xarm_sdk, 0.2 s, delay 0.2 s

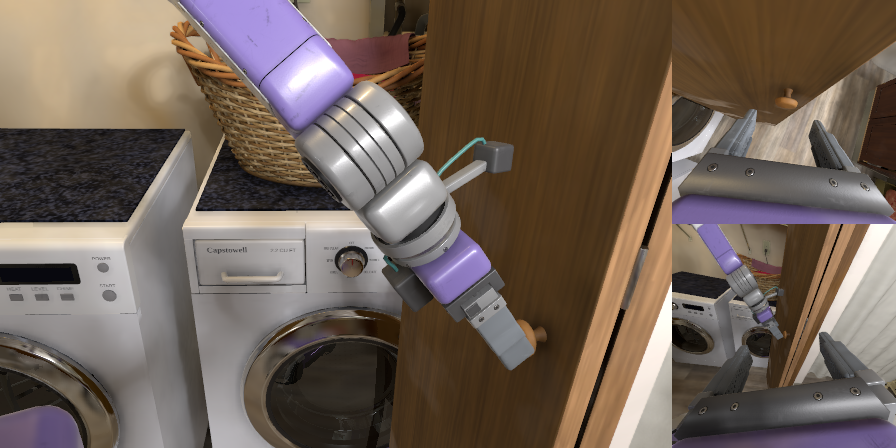R 376 -32 1184, 39 88 -27, 89 -28 35, 94. L 483 243 993, 57 -10 -81, -11 -99 5, 74. Camera 192 -63 1311, 36 80 -48, 92 -40 1
right.set_servo_cartesian([376.1, -32.1, 1183.5, 127.9, -63.8, 121.5])
right.set_gripper_position(850)
left.set_servo_cartesian([483.3, 243.0, 992.6, 176.5, -35.6, -4.3])
left.set_gripper_position(673)

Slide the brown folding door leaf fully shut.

right.set_servo_cartesian([376.1, -32.0, 1183.6, 127.9, -63.8, 121.5])
left.set_servo_cartesian([493.2, 241.6, 985.5, 176.3, -35.6, -4.1])
left.set_gripper_position(510)
